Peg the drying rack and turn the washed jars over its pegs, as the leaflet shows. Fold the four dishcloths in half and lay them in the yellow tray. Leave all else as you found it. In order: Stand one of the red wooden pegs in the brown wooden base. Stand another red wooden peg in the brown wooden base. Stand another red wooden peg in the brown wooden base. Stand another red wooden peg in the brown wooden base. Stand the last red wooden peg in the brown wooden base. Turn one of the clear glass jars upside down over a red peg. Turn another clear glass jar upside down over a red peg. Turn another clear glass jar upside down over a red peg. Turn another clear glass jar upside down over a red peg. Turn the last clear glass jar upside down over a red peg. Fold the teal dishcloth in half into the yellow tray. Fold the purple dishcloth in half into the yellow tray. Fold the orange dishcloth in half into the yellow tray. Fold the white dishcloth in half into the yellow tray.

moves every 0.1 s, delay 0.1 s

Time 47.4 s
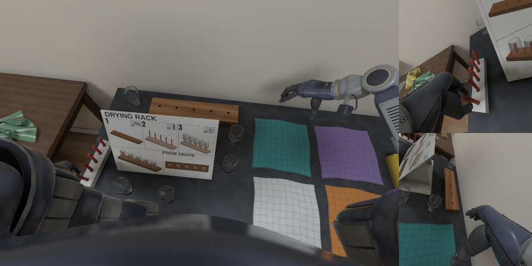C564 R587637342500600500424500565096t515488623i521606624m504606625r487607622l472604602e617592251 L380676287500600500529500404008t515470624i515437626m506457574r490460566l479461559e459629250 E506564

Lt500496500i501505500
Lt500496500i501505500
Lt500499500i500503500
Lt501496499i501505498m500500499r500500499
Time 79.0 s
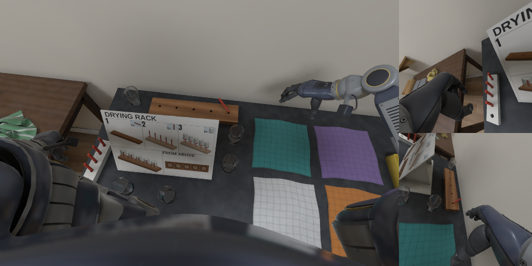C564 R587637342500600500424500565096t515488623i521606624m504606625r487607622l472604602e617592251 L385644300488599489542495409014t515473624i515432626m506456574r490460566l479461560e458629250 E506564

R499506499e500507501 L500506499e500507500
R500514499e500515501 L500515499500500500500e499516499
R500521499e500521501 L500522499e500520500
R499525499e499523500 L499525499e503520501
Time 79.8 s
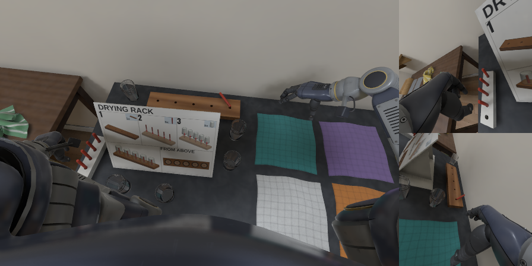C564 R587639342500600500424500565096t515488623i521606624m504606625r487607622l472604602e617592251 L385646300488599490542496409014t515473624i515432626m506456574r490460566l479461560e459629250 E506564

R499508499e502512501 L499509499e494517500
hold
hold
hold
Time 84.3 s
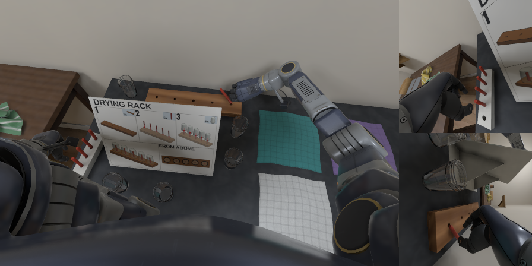C564 R536661372470579553413500450013t515527625i515566625m506544574r490540566l478539559e590600288 L385644300488599490542496409014t515473624i515432626m506456574r490460566l479461560e458629249 E506564

R492511501
hold
hold
hold
R500499499
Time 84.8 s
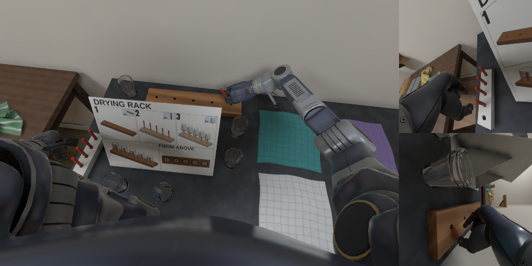C564 R533665373470579553413500451013t515527625i515566625m506544574r490540566l478539559e585601291 L385644300488599490542496409014t515473624i515432626m506456574r490460566l479461560e458629250 E506564

hold
R500501499
R500503499
R500506499
R501508499
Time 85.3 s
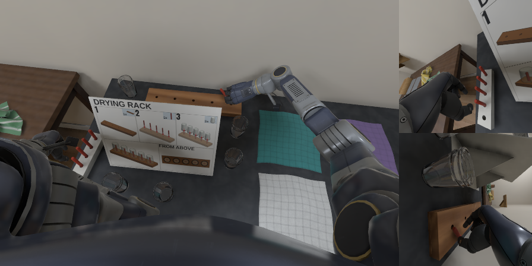C564 R533666373470579553413500451013t515527625i515566625m506544574r490540566l478539559e585601291 L385644300488599490542496409014t515473624i515432626m506456574r490460566l479461560e458629250 E506564

R501508499501500501500
R500507499
R500506499
R500504499
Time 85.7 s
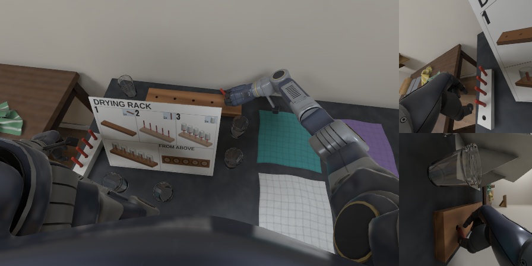C564 R533670374469578554413500450013t515527625i515566625m506544574r490540566l478539559e582602291 L385644300488599490542496409014t515473624i515432626m506456574r490460566l479461560e458629250 E506564

hold
hold
Rt500506500i500495500
hold
Rt500506500i500494500
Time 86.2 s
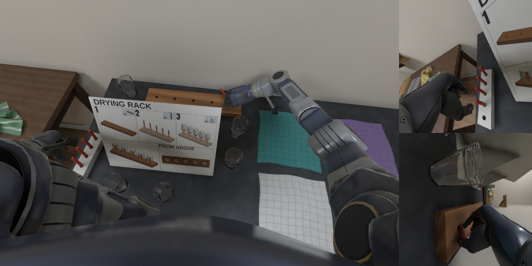C564 R533670374469578554413500451011t515528625i515565626m506544574r490540566l478539559e582602292 L385644300488599490542496409014t515473624i515432626m506456574r490460566l479461560e458629250 E506564

Rt501499500i501494500
Ri501493500
Rt500498500i501492500
Ri501491499
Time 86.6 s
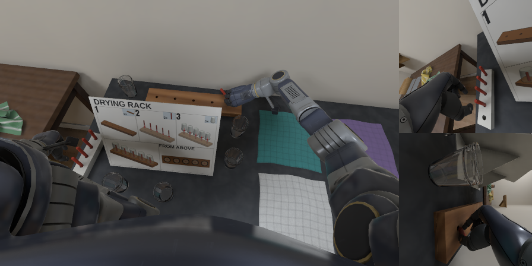C564 R533670374469578554413500451006t515531625i515560626m506544574r490540566l478539559e582602292 L385644300488599490542496409014t515473624i515432626m506456574r490460566l479461560e458629250 E506564

Rt500504499i501493498
Rt501509498i502490497m500500498r500500498l501500499
Rt501510498i502491497m500500497r500500497l501500497
Rm500500497
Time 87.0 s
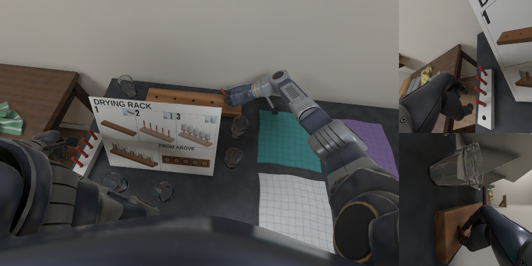C564 R533670374469578554413499451002t515532624i516555626m506544574r490540565l478539559e582602292 L385644300488599490542496409014t515473624i515432626m506456574r490460566l479461560e458629250 E506564

Rt500508498m500500497r500500497l501500497
Rm500500497r500500497
Rt500507498m500500497l500500498
Rm500500497r500500497l500500498
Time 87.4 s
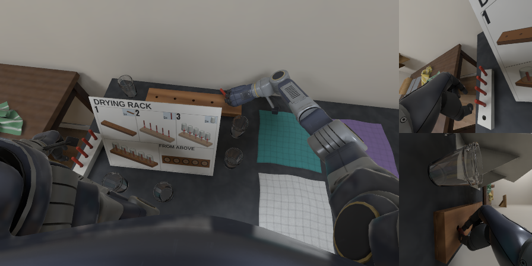C564 R533670374469578554413500451001t515533624i516555626m506544570r490540561l479539555e582602292 L385644300488599490542496409014t515473624i515432626m506456574r490460566l479461560e458629250 E506564

hold
R501499499t501507498m500500497r499501498l500501498
R501496499
R501492499
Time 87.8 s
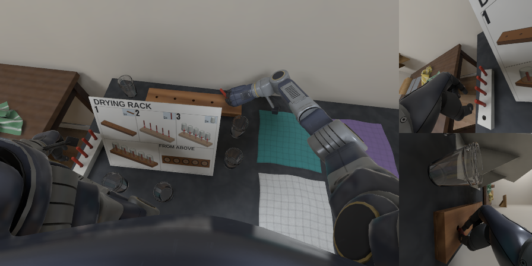C564 R533670374469578554413500451001t515533624i517555626m506544567r491540559l479539553e582602292 L385644300488599490542496409014t515473624i515432626m506456574r490460566l479461560e458629250 E506564

R500490499t501505499i500493498r500501500l500501500
R500490499i500494498m500500501r500501501l500500501
R500489499m500500502
R500489499r500500501l501499502
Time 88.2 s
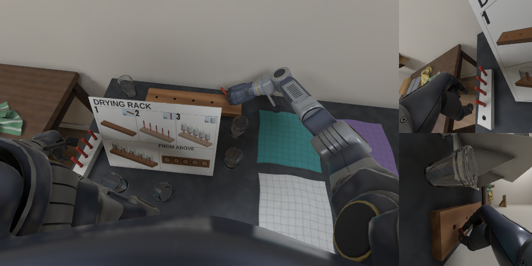C564 R533667373469578554413500451002t515533625i516555626m506544565r490541558l478541553e584602291 L385644300488599490542496409014t515473624i515432626m506456574r490460566l479461560e458629250 E506564

R500491499m500500502r500500501
R500494499
hold
hold
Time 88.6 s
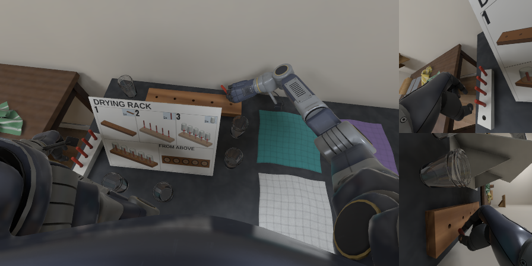C564 R533663374469578554413500451002t515532625i516555626m506544568r490542560l479540555e585601290 L385644300488599490542496409014t515473624i515432626m506456574r490460566l479461560e458629250 E506564

R500498499
R501491496
R503483493e513496494
R506473489e519494491
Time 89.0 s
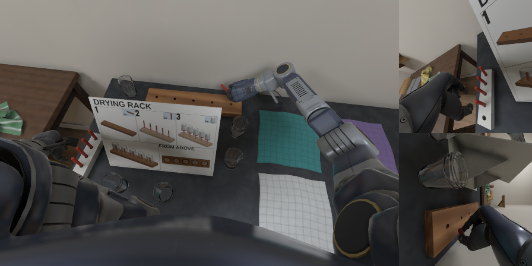C564 R534660373469578554413500451002t515532625i516555626m506544568r490542560l479540555e587601289 L385644300488599490542496409014t515473624i515432626m506456574r490460566l479461560e458629249 E506564

R507466487e520494489
R506470489497503502500
R504477493494506504500
R502486497491509506500
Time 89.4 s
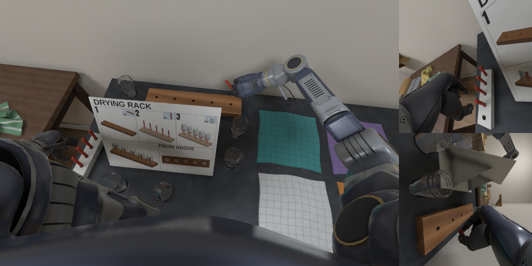C564 R536648368470579553411497454002t515532625i516555626m506544568r490542560l479540555e595599285 L385644300488599490542496409014t515473624i515432626m506456574r490460566l479461560e458629250 E506564

R501493499490511507500
R501496499490511507500
R501495499490511507500
R501496499490511507500
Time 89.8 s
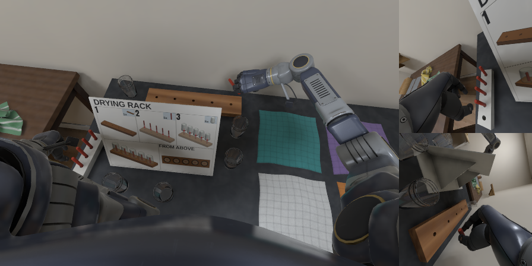C564 R537645368469584545406482470002t515532625i516555626m506544568r490542560l479540555e596600283 L385644300488599490542496409014t515473624i515432626m506456574r490460566l479461560e458629250 E506564

R501496499490511508500e502501498
R501496500489512508500
R501496500489512507500
R501497499490511507500
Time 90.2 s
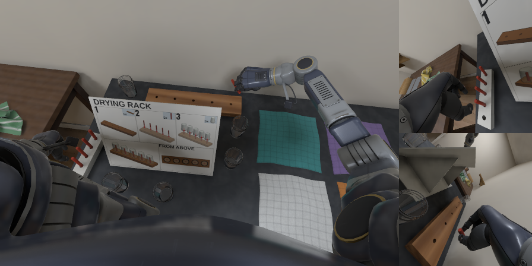C564 R538643368467587537406469488002t515532625i516555626m506544568r490542560l479540555e597601281 L385644300488599490542496409014t515473624i515432626m506456574r490460566l479461560e458629250 E506564

R501496499490511507500
R501496499490511507500
R501497499490511507500
R501497500490512507500
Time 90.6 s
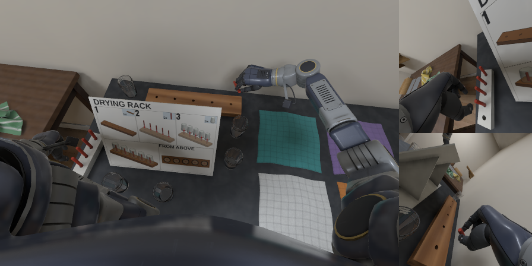C564 R538642367462588528410458513002t515532625i516555626m506544568r490542560l479540555e597602279 L385644300488599490542496409014t515473624i515432626m506456574r490460566l479461560e458629250 E506564

R501496500490512507500
R502496500490511507500
R502497500490511507500e503500495
R501497499490511507500
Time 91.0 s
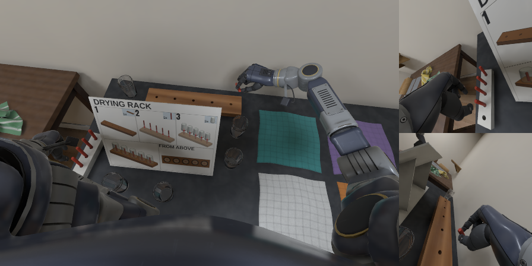C564 R538641368457588521420452536002t515532625i516555626m506544568r490542560l479540555e597604276 L385644300488599490542496409014t515473624i515432626m506456574r490460566l479461560e458629250 E506564

R501497499490511507500
R501498499490511507500
R501497500490512507500
R501497500489512507500
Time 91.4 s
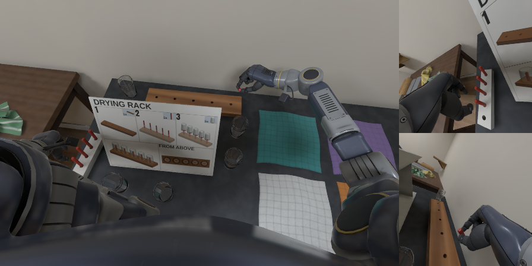C564 R539640368451586515433452556002t515532625i516555626m506544568r490542560l479540555e598605273 L385644300488599490542496409014t515473624i515432626m506456574r490460566l479461560e458629250 E506564

R501498499489511507500
R502498499490511507500
R502498500490511507500
R501498500490511507500e504498495
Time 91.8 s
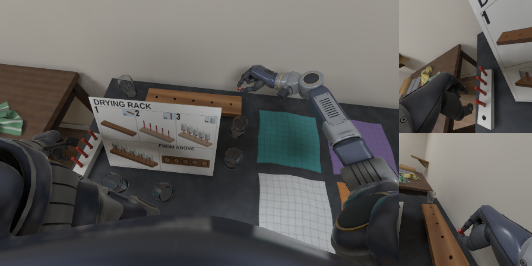C564 R539639368443582510450456575002t515532625i516555626m506544568r490542560l479540555e599607270 L385644300488599490542496409014t515473624i515432626m506456574r490460566l479461560e458629250 E506564

R501499499490512507500
R501499499490512507500
R501499499490511507500
R501498500490511507500
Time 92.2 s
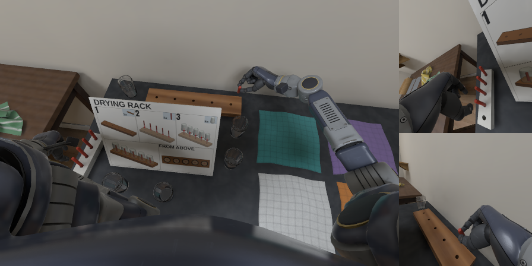C564 R539639368436577508469465588002t515532625i516555626m506544568r490542560l479540555e600607267 L385644300488599490542496409014t515473624i515432626m506456574r490460566l479461560e458629250 E506564

R500499500490511507500
R500499499490511507500e507495498
R501499499489511507500
R501499499489511507500
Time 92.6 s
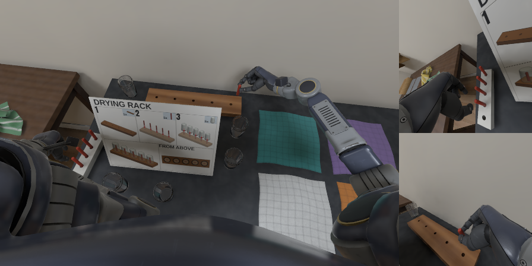C564 R539638368429570507488478597002t515532625i516555626m506544568r490542560l479540555e602606265 L385644300488599490542496409014t515473624i515432626m506456574r490460566l479461560e458629250 E506564

R500500499490511507500
R500500499490512507500
R500501500490511507500
R496510502493508505500e501496506
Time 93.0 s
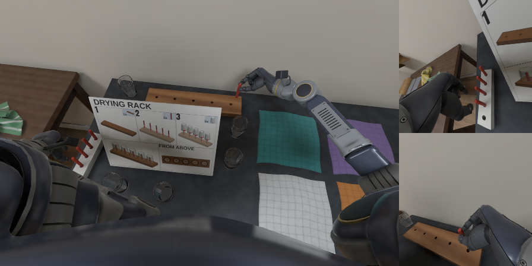C564 R540638368423564509507494600002t515532625i516555626m506544568r490542560l479540555e605603265 L385644300488599490542496409014t515473624i515432626m506456574r490460566l479461560e458629250 E506564

R492519505496504502500
R492521505498502501500
R493518503
R495510501
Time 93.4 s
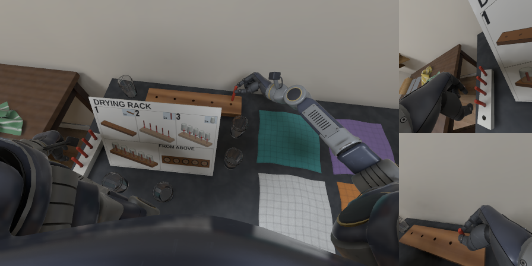C564 R537646370422561510513500599002t515532625i516555626m506544568r490542560l479540555e603604267 L385644300488599490542496409014t515473624i515432626m506456574r490460566l479461560e458629250 E506564

hold
hold
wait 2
R500501499
R501502499
